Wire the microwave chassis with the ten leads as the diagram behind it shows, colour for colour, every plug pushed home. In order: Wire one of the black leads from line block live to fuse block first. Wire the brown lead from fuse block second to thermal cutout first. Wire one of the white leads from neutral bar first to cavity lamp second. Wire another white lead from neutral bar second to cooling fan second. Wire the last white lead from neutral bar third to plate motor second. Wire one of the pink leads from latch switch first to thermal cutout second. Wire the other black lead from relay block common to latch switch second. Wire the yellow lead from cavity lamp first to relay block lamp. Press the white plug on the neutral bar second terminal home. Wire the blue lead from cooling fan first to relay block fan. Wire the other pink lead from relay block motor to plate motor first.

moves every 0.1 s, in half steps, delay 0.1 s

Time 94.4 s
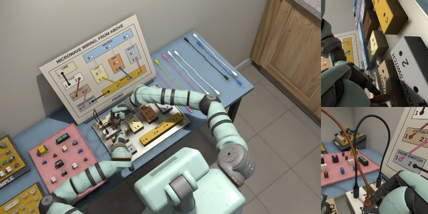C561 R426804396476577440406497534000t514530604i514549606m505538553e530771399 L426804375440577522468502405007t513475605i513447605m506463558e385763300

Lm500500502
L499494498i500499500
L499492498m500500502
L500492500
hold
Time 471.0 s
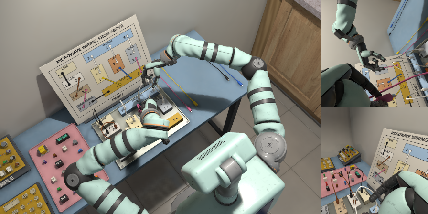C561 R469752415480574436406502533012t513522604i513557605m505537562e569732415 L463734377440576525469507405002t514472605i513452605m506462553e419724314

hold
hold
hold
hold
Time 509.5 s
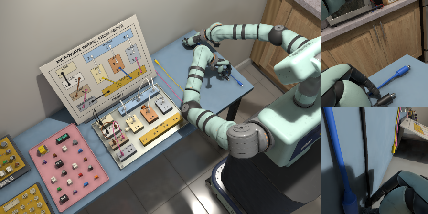C561 R512816525462564566414500450001t513529604i513550605m506537562e613765482 L558814464522591464415500448011t513478604i513444605m505464562e512784399

Rt501513496i502488496m500500497
hold
Rm500500497
hold
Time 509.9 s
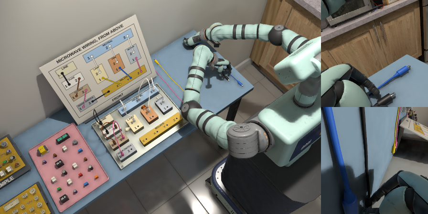C561 R512816525462564566414500450000t512530604i513549605m506537558e613765482 L558814464522591464415500448011t513478604i513444605m505464562e512784399

R504484495500498500500t502513495i502487495m500500497
R505462493500496500500 L501496497500498500500
R509440488500492500500m500500498e518464520 L501496497500496500500
R515422482500490500500m500501498 L501498497500494500500
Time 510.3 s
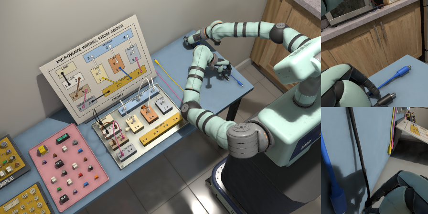C561 R512811524460564565415500448000t512531604i513549605m506537555e615763484 L558814464522591464415500447011t513478604i513444605m505464562e512784399

R518410476500490500500 L502498496500494500500
R523404471500490500500 L502496495500494500500
R525404467500492500500
R527406462500494500500 L499498498500498500500
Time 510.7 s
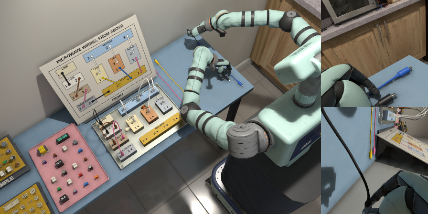C561 R516792520455564563419500442000t513531604i513549605m506538553e623751490 L558814464524591465418500443011t513478604i513444605m505464562e511785398

R530408460
R534412455
R537418452497498499500
R536424450e533448502
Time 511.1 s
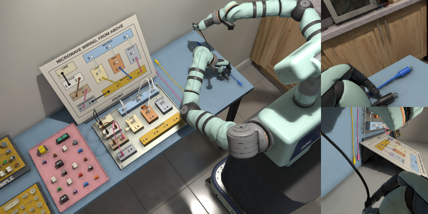C561 R523772511454564562420500440000t513531604i513549605m506538553e632739493 L558814464524591465418500443011t513478604i513444605m505464562e511785398

R532436452 L501496497
R527456459
R520472470500500500500
R510486485
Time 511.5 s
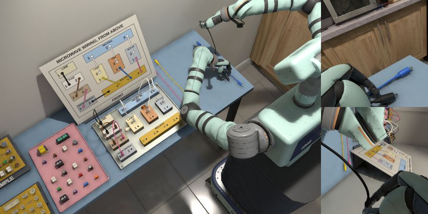C561 R529761502453564561420500440000t513531604i513549605m506538553e640730493 L558814464524591465418500443011t513478604i513444605m505464562e511785398

hold
hold
hold
hold
hold
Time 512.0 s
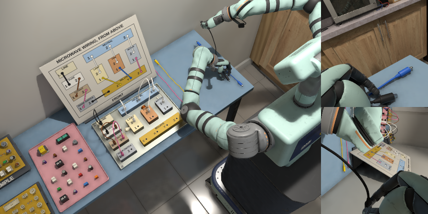C561 R530760501454564561420500440000t513531604i513549605m506538553e641729493 L558814464524591465418500443011t513478604i513444605m505464562e511785398

R498498497
hold
hold
hold
L502498492
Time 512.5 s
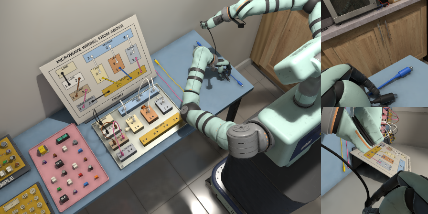C561 R529760501454564561420500440000t513531604i513549605m506538553e640729493 L558814464524591465418500443011t513478604i513444605m505464562e511785398

L505498488
L504498491
hold
hold
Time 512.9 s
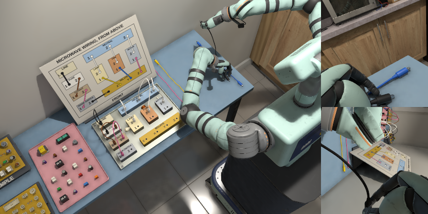C561 R530760501454564561420500440000t513531604i513549605m506538553e640729493 L558814463524591465418500443011t513478604i513444605m505464562e511786397

Lt500498500i500502500
Lt500496500i500504500
hold
Lt499496500i500504500
Lt500497500i501504500
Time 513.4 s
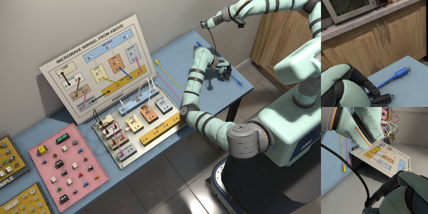C561 R530760501454564561420500440000t513531604i513549605m506538553e640729493 L558814463524591465418500443006t513475604i513447605m505464562e511786397

Lt500497500i501504500
Lt500497500i500505500
Lt500501500i500501500
Lt500497499i500504498
